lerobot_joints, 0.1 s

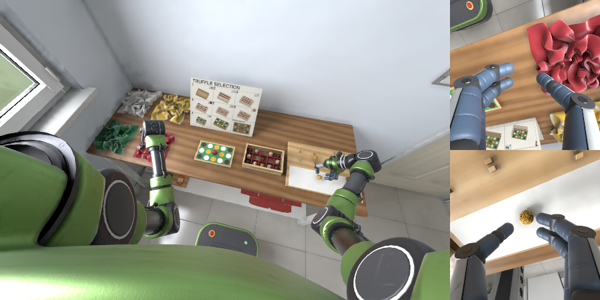R joints 31 21 69 39 -99 79, 541 -415 864, 0 0 -100, -28 -96 0, 31, tips 0 -25 145, 12 24 147, -12 24 147. L joints 26 1 108 -26 -78 -140, 452 450 942, 0 0 -100, 39 92 0, 32, tips 0 25 145, 12 -24 146, -12 -24 147. Torso joints 720. Base. Camera 98 15 1709, 48 12 -87, 23 -97 0
{"right_j1.pos": 30.8, "right_j2.pos": 21.0, "right_j3.pos": 69.0, "right_j4.pos": 39.1, "right_j5.pos": -99.4, "right_j6.pos": 78.7, "right_grip.pos": 25, "right_thumb_x.pos": 0.0, "right_thumb_y.pos": -24.7, "right_thumb_z.pos": 145.2, "right_index_x.pos": 11.5, "right_index_y.pos": 23.7, "right_index_z.pos": 146.7, "right_middle_x.pos": -11.5, "right_middle_y.pos": 23.5, "right_middle_z.pos": 146.8, "left_j1.pos": 25.7, "left_j2.pos": 1.0, "left_j3.pos": 108.4, "left_j4.pos": -25.7, "left_j5.pos": -78.4, "left_j6.pos": -140.2, "left_grip.pos": 25, "left_thumb_x.pos": 0.0, "left_thumb_y.pos": 25.0, "left_thumb_z.pos": 145.3, "left_index_x.pos": 11.5, "left_index_y.pos": -23.6, "left_index_z.pos": 146.2, "left_middle_x.pos": -11.5, "left_middle_y.pos": -23.7, "left_middle_z.pos": 146.6, "t1.pos": 720.5, "forward.pos": 0.0, "left.pos": 0.0, "turn_left.pos": 0.0}

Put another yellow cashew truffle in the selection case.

{"right_j1.pos": 30.9, "right_j2.pos": 21.5, "right_j3.pos": 64.6, "right_j4.pos": 38.7, "right_j5.pos": -96.4, "right_j6.pos": 76.2, "right_grip.pos": 25, "right_thumb_x.pos": 0.0, "right_thumb_y.pos": -24.8, "right_thumb_z.pos": 145.1, "right_index_x.pos": 11.5, "right_index_y.pos": 23.8, "right_index_z.pos": 146.6, "right_middle_x.pos": -11.5, "right_middle_y.pos": 23.9, "right_middle_z.pos": 146.7, "left_j1.pos": 25.7, "left_j2.pos": 1.0, "left_j3.pos": 108.4, "left_j4.pos": -25.7, "left_j5.pos": -78.4, "left_j6.pos": -140.2, "left_grip.pos": 25, "left_thumb_x.pos": 0.0, "left_thumb_y.pos": 25.2, "left_thumb_z.pos": 145.3, "left_index_x.pos": 11.5, "left_index_y.pos": -23.0, "left_index_z.pos": 146.2, "left_middle_x.pos": -11.5, "left_middle_y.pos": -24.1, "left_middle_z.pos": 146.7, "t1.pos": 720.5, "forward.pos": -0.1, "left.pos": 0.1, "turn_left.pos": 0.0}
